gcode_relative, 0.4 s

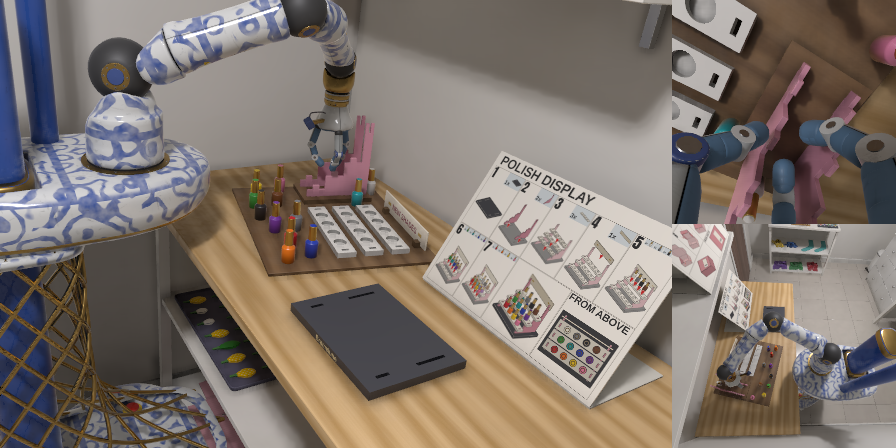R 576 98 107, 0 1 -100, 22 98 1, 28, tips 0 -22 146, 19 11 146, -19 11 146. Base. Camera -201 -1143 626, 50 76 -42, 86 -51 10

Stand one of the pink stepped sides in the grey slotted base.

G91 G1 X17.0 Y-3.7 Z-19.8 A0.0 B0.0 C0.4 S0.0
M100 (thumb) 0.0 11.8 -6.4
M100 (index) -15.4 -8.9 -9.8
M100 (middle) 15.4 -8.9 -9.8
